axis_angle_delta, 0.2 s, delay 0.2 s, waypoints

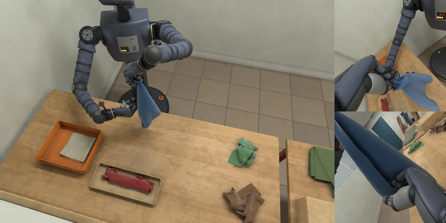R 468 14 217, -81 58 -12, 58 81 0, 5, tips 15 32 124, 15 61 126, 6 43 74, -10 40 66, -21 39 60. L 526 51 458, 0 0 -100, 41 91 0, 0, tips 12 -39 125, 21 -50 125, 5 -47 125, -12 -46 122, -28 -49 110. Base. Camera 1196 131 1219, -53 5 -85, 11 99 -1

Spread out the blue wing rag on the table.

right position: -0.1 0.0 0.2; rotation: -0.18 -0.09 -0.98 0.5; gripper: 0.0; thumb: 0.1 0.5 0.0; index: 0.1 -0.6 0.0; middle: 0.0 0.0 0.1; ring: 0.0 0.0 0.1; little: 0.0 0.0 0.0
left position: -0.1 0.1 0.0; rotation: 0.23 0.97 0.00 0.5; thumb: 0.4 -1.8 -0.6; index: -0.1 1.1 -0.4; middle: 0.0 0.3 -0.1; ring: 0.0 0.0 0.0; little: 0.0 -0.1 0.0
base: -0.1 0.0 0.0
